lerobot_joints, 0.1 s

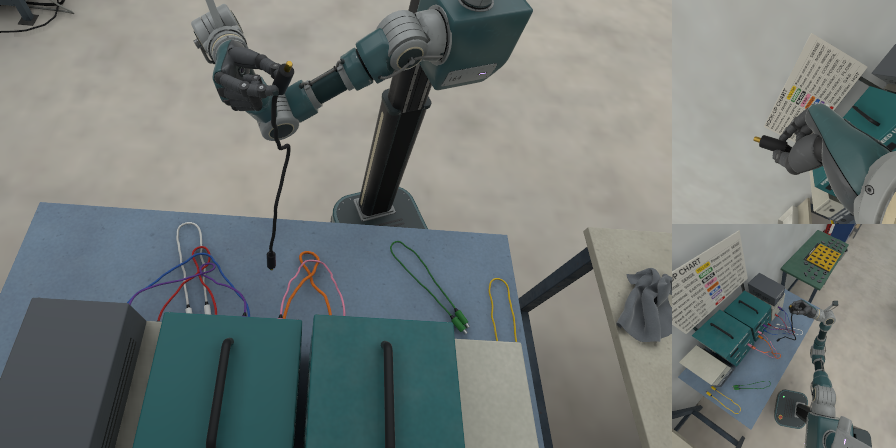R joints -5 56 84 108 98 -70 81, 314 -517 651, 71 67 24, 69 -73 1, 6, tips 15 32 124, 15 62 125, 6 45 62, -10 43 56, -22 42 51. Torso joints 785. Base. Camera 788 -620 1108, -44 22 -87, 31 95 8
{"j1.pos": -4.6, "j2.pos": 56.3, "j3.pos": 83.6, "j4.pos": 108.4, "j5.pos": 97.9, "j6.pos": -70.3, "j7.pos": 80.8, "grip.pos": 6, "thumb_x.pos": 15.4, "thumb_y.pos": 32.3, "thumb_z.pos": 124.2, "index_x.pos": 15.3, "index_y.pos": 61.8, "index_z.pos": 125.2, "middle_x.pos": 6.4, "middle_y.pos": 44.8, "middle_z.pos": 62.2, "ring_x.pos": -10.0, "ring_y.pos": 43.2, "ring_z.pos": 55.5, "little_x.pos": -21.9, "little_y.pos": 41.6, "little_z.pos": 50.9, "t1.pos": 785.4, "forward.pos": 0.0, "left.pos": 0.0, "turn_left.pos": 0.0}

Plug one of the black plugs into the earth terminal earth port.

{"j1.pos": -4.6, "j2.pos": 56.4, "j3.pos": 83.6, "j4.pos": 108.4, "j5.pos": 97.9, "j6.pos": -70.3, "j7.pos": 80.8, "grip.pos": 0, "thumb_x.pos": 19.3, "thumb_y.pos": 66.0, "thumb_z.pos": 108.4, "index_x.pos": 21.7, "index_y.pos": 29.6, "index_z.pos": 109.0, "middle_x.pos": 6.4, "middle_y.pos": 44.9, "middle_z.pos": 62.2, "ring_x.pos": -10.2, "ring_y.pos": 43.5, "ring_z.pos": 55.3, "little_x.pos": -21.3, "little_y.pos": 41.1, "little_z.pos": 51.3, "t1.pos": 785.4, "forward.pos": 0.0, "left.pos": 0.0, "turn_left.pos": 0.0}
